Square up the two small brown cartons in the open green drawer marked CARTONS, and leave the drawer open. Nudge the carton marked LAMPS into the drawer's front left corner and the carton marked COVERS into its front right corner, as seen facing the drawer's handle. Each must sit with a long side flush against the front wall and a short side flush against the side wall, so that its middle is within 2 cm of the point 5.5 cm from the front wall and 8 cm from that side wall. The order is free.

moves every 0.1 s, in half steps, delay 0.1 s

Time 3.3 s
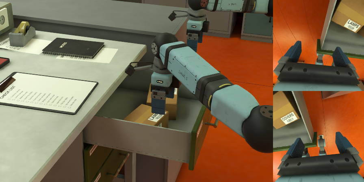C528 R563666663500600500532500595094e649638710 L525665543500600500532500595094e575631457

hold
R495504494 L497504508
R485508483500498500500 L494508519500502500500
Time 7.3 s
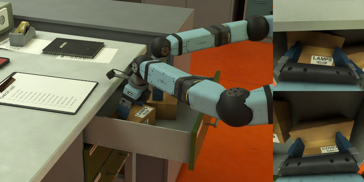C528 R527699626499600500512500599094e620647663 L501698592476596514550500586094e570646505

R511526499499502498500 L514526493498498496500
R519526497499504498500 L520528487496498493500
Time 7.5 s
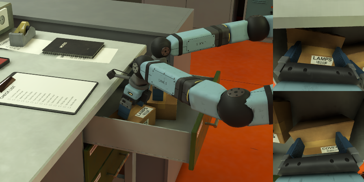C528 R527699626499600500512500599094e620647663 L501698592476596514550500586094e570646505

R520526499500504500500 L524528486495496491500
R519526502500504500500 L528528484495494491500
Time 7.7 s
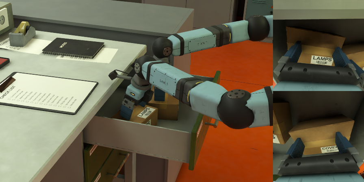C528 R530699626500600500514500599094e621648666 L504698591478597513549500587094e570646502

R521526501499506498500 L528528484495496491500
R521526503500506500500 L528528484495496491500
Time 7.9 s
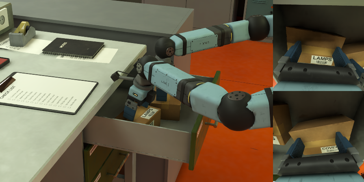C528 R532699625500600500515500599094e622648668 L506698590479597511548500588094e570646501

R521526501500506500500 L528528484495494491500e501504479
R521526503500506500500 L527528482495494491500
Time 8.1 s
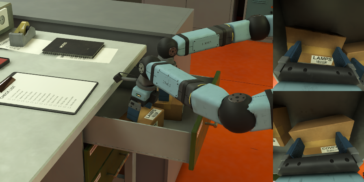C528 R535699626499600500517500598094e624649671 L510698588482598509546500589094e570646498

R522526500499506498500 L527528482495494491500
R521526503499506498500 L527528482495494489500
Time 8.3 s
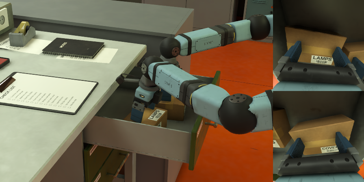C528 R536699626499600500519500598094e624649672 L512698586483598508544500590094e570646497

R521526503499506498500 L527528482495494489500
R523526502500506500500 L527528482495494491500
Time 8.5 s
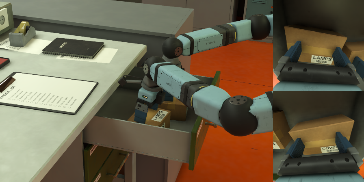C528 R538699626500600500521500598094e625650674 L515698585486599506542500591094e570646495

R523526502500506500500 L529528481495494491500
R521526503499506498500e514522515 L529528481495494489500
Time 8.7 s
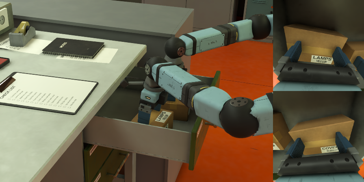C528 R541699626499600500524500597094e627651678 L518699583490599505540500592094e570647492

R523526502499508498500 L529528481495494489500
R521526503500508500500 L525528483495494491500
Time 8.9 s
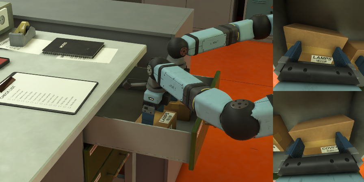C528 R543699626500600500526500597094e628651678 L521699581492600503538500593094e570647491

R520526503500506500500 L525528483497494490500
R521526501500506500500 L527526482497494490500
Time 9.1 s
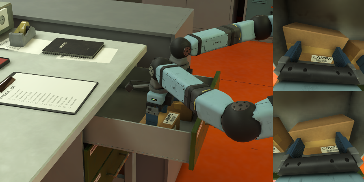C528 R545699626500600500529500596094e629652680 L524699580495600502536500593094e570647490

R521526501500506500500 L527526482497494495500
R521526501 L525526483499494498500e503508476
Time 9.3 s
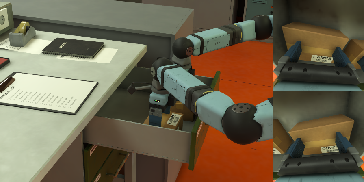C528 R548699626500600500531500595094e630653682 L527699578499600500534500594094e571648488

R521526501 L525526483e503502474
R521526501 L528526484e504506473
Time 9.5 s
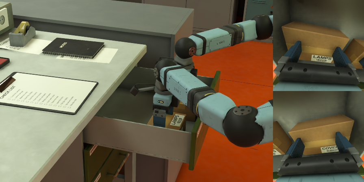C528 R550699626500600500532500595094e631653684 L530699576499600500532500595094e571648485

R521526501 L528526484
R522526500 L526526485
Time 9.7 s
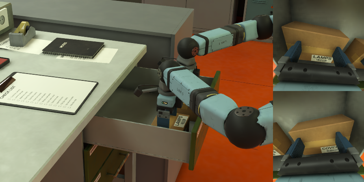C528 R552699626499600500532500595094e632654685 L533699575500600500531500595094e571648483

R521526498 L526526485
R521526496 L526526485
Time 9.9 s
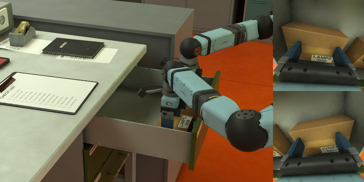C528 R554699626500600500532500595094e634654687 L536699573499600500531500595094e571648480

R521526496 L528526484499500498500
R518526495 L527526486
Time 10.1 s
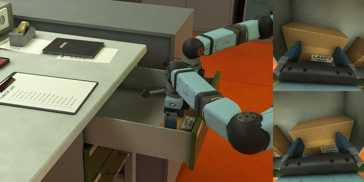C528 R557699625499600500532500595094e635654688 L539699572499600500531500595094e572648477

R520526495 L521526489
R515526499 L514526488
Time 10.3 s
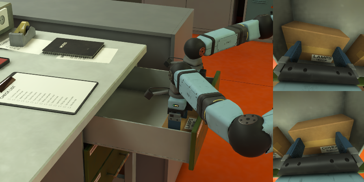C528 R558699625499600500532500595094e635654689 L541699571499600500531500595094e572648476

R512526505 L507526487
R511526512 L501526484
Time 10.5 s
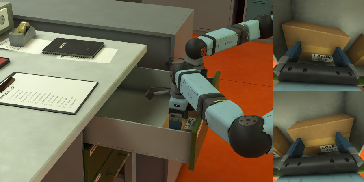C528 R558699625499600500532500595094e635654689 L541699570499600500531500595093e573649475

R511526517 L499526480
R509526518 L498526479
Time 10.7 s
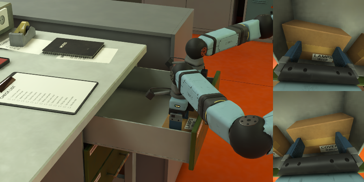C528 R559699626499600500532500595094e636654690 L541699570499600500531500595094e573649475

R509526513 L499524480
R508526512
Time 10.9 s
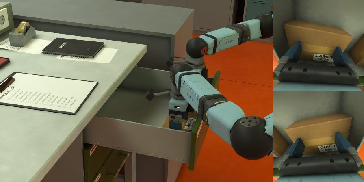C528 R559699627499600500532500595094e636654691 L541699569499600500532500595092e573649474

hold
hold
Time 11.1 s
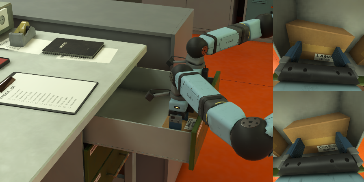C528 R560699628499600500532500595094e637654691 L541699567500600500532500595093e573649473

hold
R503500505 L499500494
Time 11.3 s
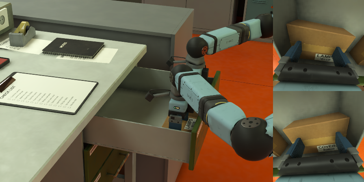C528 R560699628499600500532500595094e637654691 L541699567500600500532500595093e573649473

R501474506 L499474494
R499448503 L498448496e495470494
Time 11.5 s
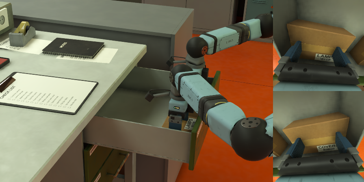C528 R560699628500600500532500595094e637653692 L541699567501600500531500595094e573648472

R502432499 L500432500
R504422498 L503422501
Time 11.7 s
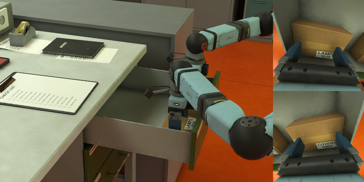C528 R560692628500600500532500595094e636650693 L541691566500600500531500595094e572644472

R507414496 L506414499
R517406494 L513406495
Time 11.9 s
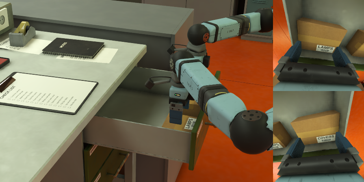C528 R560685628500600500532500595094e636648693 L541685567500600500531500595094e572642471

R521406494 L519406493e496458493
R521420494e498448510 L519420493e497458490
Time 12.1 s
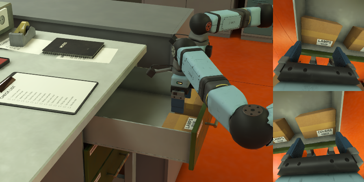C528 R563672628499600500532500595094e636640695 L543672566500600500531500595094e571635470

R521436492e497448508 L517436494
R517452494e498460505 L513452495
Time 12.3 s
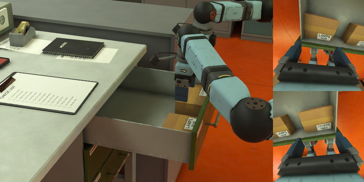C528 R564665627499600500532500595094e635637696 L544665565500600500531500595094e571633470

R512468496e500468504 L510468497
R506484499e503478505 L504486500
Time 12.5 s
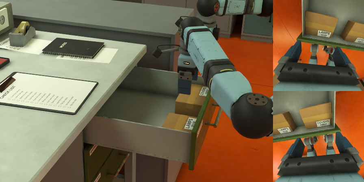C528 R567659626499600500532500595094e635632696 L546659565500600500531500595094e571630469

L500496500
hold
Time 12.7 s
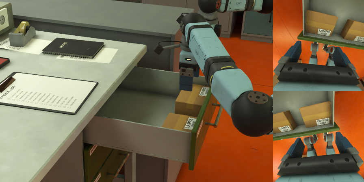C528 R567657626499600500532500595094e636629697 L547657565500600500531500595094e571629469

hold
L500502500
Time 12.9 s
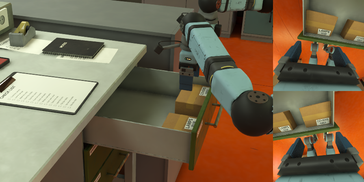C528 R567657626500600500532500595094e636629697 L547657564500600500531500595094e571629469

hold
hold
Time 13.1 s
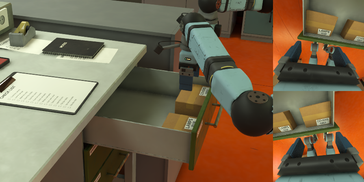C528 R567657626500600500532500595094e636629697 L547657564500600500531500595094e571629469

L500502500
hold
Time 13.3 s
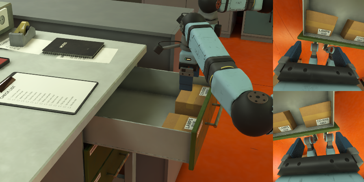C528 R567657626500600500532500595094e636629697 L547657564500600500531500595094e571629469

hold
hold
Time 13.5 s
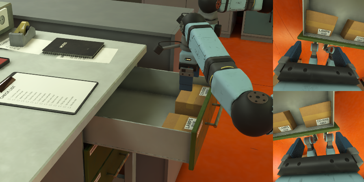C528 R567657626500600500532500595094e636629697 L547657564500600500531500595094e571629469

hold
